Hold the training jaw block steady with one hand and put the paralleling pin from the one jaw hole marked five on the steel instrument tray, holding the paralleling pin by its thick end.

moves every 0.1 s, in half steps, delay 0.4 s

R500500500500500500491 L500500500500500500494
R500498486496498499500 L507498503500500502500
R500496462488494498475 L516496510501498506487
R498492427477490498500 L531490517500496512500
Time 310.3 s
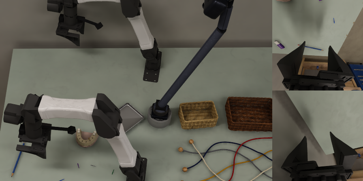C550 R457862622502600499486499401075 L437862476501600501486501401075

R497488391469486497486 L545484527501496520489
R496488373463484496500 L552480532500494524500
R499492367461482494489 L554482532500494526491
R499496368461482494500 L556490531500492524500
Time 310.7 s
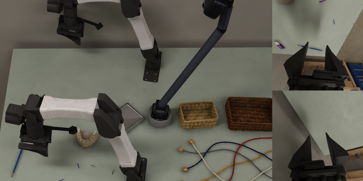C550 R457862618503600494488494401050 L438862477500600501487501401056

R501502368461484494491 L557498529500492522493
R499506367461484494500 L557502529500492522500
R497510367461484496494 L557504529500494522494
R496514365461482496500 L558508531500494522500
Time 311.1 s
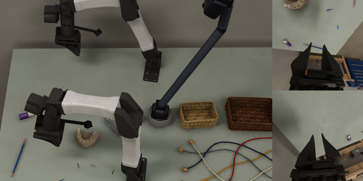C550 R457860594507595471500471404025 L448859483485599502490500400036

R497518367461484496497 L557512529500492522496
R494520365461484496500 L557514529500492522500
R494522365463484496495 L555516528500492522496
R497522367465484498500 L553518530500492522500
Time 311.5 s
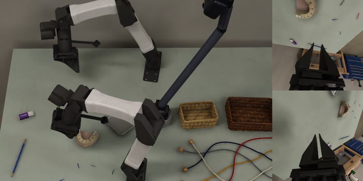C550 R458860570515584448509447416010 L459860489471596502494500400023

R499524367467486497500 L551522530500490522500
R500524374473488496500 L547524529500490522500
R502524386479490497500 L536526524499492520500
R504522412486494498500 L524524520499494516500
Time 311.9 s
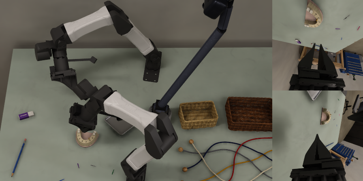C550 R458864545524569432516428433000 L469863496457590501498500400015

R504518439490496500500 L512520514498494511497
R502512461494498499500 L505516507499494506500
R498508478 L502512502498496502500
hold
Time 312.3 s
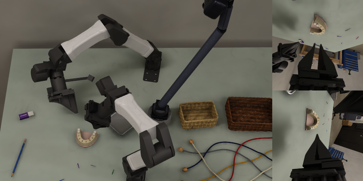C550 R459867523531557424520418447000 L478867501446584499502500400015

hold
hold
hold
R500516490 L495514497
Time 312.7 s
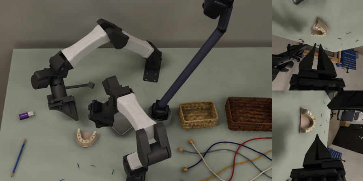C550 R459869517531555422520416449000 L479869503443582497504499400012

R502528488500500498500 L489522494494500499500
R508544485 L482534489491500497500
R514558486503500495500 L475540484489500498500
R516566485505500493500 L474546480489502498500
R512568488 L477546481489502496500
R509560492505500495500 L481546485491502495500
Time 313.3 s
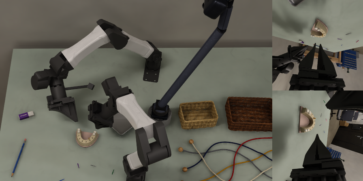C550 R459870516530554422521416450000 L478871502443582496503497400012

R506552501506500497500 L488546488493502497500
R504562512514500500500 L494542491
R505580519522502500500 L497536494
R504590526529502501500 L497526496
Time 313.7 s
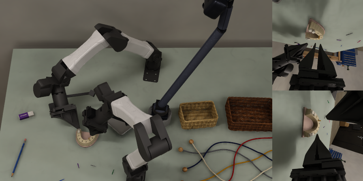C550 R461879514532554422520416450000 L473878499444582490503491401012

R505602532533502501500 L500520498
R507606533
hold
hold
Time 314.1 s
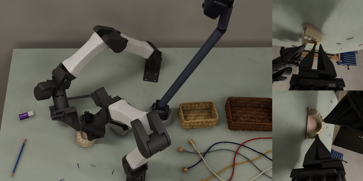C550 R461882514531556423520417448000 L471884498444582489503489401012

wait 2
L502508502
L501508506504502497500
L499508506
hold
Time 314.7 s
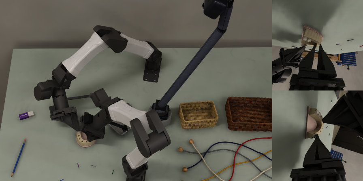C550 R461882514530556423521417448000 L471885498444582489503489401012

hold
hold
hold
hold
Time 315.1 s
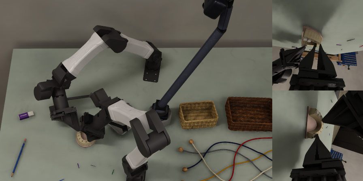C550 R461882514530556423521417448000 L471886498444582489502489401012

hold
L498498512506500501500
L495490517509500503500
L493488517511500502500
hold
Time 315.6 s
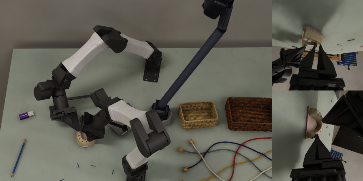C550 R461882514531556423521417448000 L471886498444582489502489401012

hold
hold
L490488514507502505497
hold
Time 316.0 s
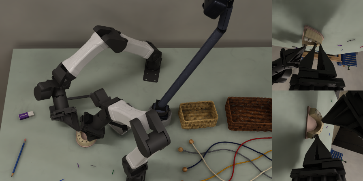C550 R461882514531556423521417448000 L471886499445583490502490401012

L492488511507500503497
L494490511
L494490511505500503497
hold
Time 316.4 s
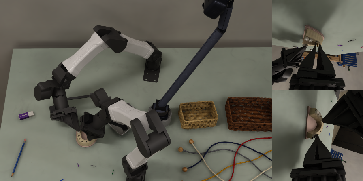C550 R461882514531556423521417448000 L471885499444583491502491400009

hold
L495490507504500501509
L499488506502500502500
L499484506
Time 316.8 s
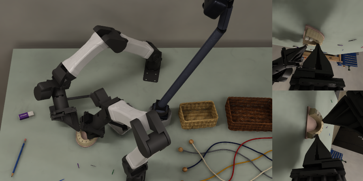C550 R461882514531556423521417448000 L471885499444582491502491400001

L497482505
L499480504
L499480506
L499476506
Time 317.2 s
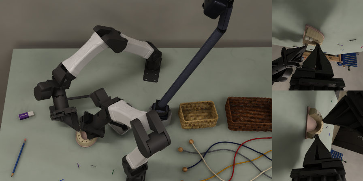C550 R461882514531556423521417448000 L471885499444582491502491400002

L499472506
L499468506
L499470504
L499478504
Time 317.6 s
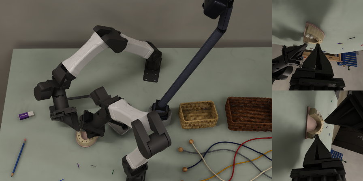C550 R461882514531556423521417448000 L471883499444582491502491400002

hold
hold
hold
L510490513505496493500
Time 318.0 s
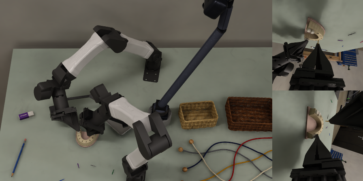C550 R461882514531556423521417448000 L471879499444582491502491400002

L522492521506490487500
L532496533508484476500
L543502538509482468500
L547504541511480466500
L549502543511480466500
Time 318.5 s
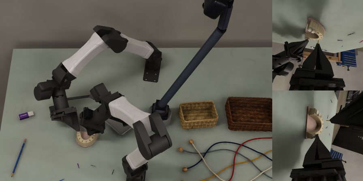C550 R461882514531556423521417448000 L472878500446584491504492400002

L550502545511480466500
L548502545513480466500
L550504545513480466500
L548504547511478466500
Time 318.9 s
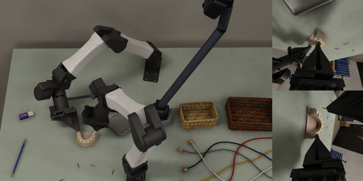C550 R461882514530556423521417448000 L480879506464593490516496401002

L550504547511478466500
L550504549511480466500
L552506548511480466500
L551510551511478468500
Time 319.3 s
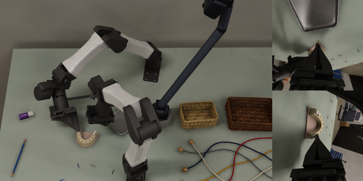C550 R461882514530556423521417448000 L489880513487599494528497404002

L549512551513478469500
L548514549512482472500
L544518533506486475500
L532516521503490483500
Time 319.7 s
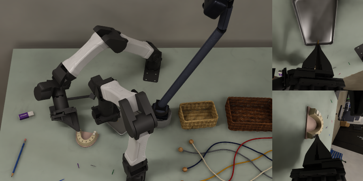C550 R461882514530556423521417448000 L499881521511599499541494409002

L518510511
L509506507501498496500
hold
L505506503
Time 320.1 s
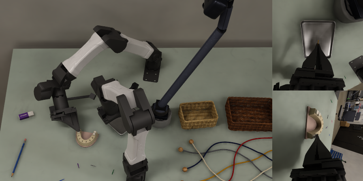C550 R461882513530556423521417448000 L507882529527596508550493414002

L505508503
L502520502
L502530498500502498500
L503536495500502498500
L504534497
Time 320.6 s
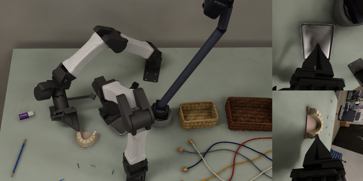C550 R461882513530556423521417448000 L508883530528595509551492415002

L504528497500500500500
L502522500
L502520498
hold
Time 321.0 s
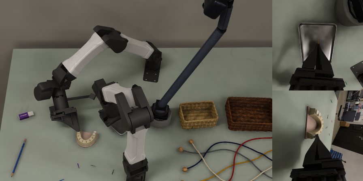C550 R461882513530556423521417449000 L508887530528595509551493414002

hold
hold
L501516496498500498514
hold
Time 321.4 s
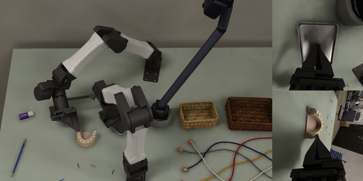C550 R461882513530556423521417449000 L508889530528596509551494414002

L504516497498500498500
hold
R509594533532502497500 L500506498
R506572527526502498500 L498492500502500502500
R502540522518502499500 L501468504
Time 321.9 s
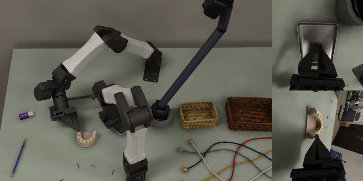C550 R461882513530556423522417449000 L508889530528595509551493414016

R502498510508500501500 L499438506
R497456509507500503515 L504418512505502505523
R490416514505502507500 L520414513505508507500
R477392530510506511540 L540426508501512508538
R466392552516510514540 L549438504499512508500
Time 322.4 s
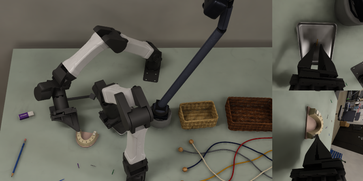C550 R461882513531555422521417449000 L508887529529595508551492414016

R465408560516510514538 L545450503499510506514
R478434550514508512500 L533462503499508506500
R489454534 L519476503
R495466517503502508500 L508484501501502504500
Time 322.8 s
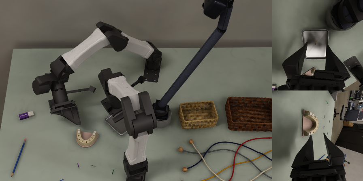C550 R460871517531559426518420443047 L513873531526596508546495411065

hold
hold
R495474505
hold
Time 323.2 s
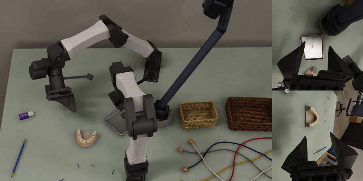C550 R456863525526566430517425436075 L519868531525597506542495409075

hold
hold
hold
hold
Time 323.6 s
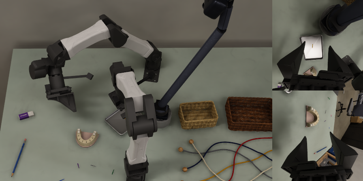C550 R456863525526567430517426435075 L519868531525597506541495409075

hold
hold
hold
hold
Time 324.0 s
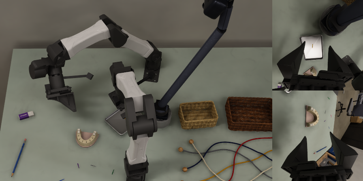C550 R456863525525567430517426435075 L519868531525597506541495409075

hold
hold
hold
hold
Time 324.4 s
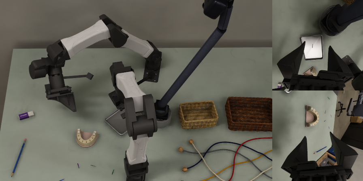C550 R456863525525567430517426435075 L519868531525597506541495409075

done
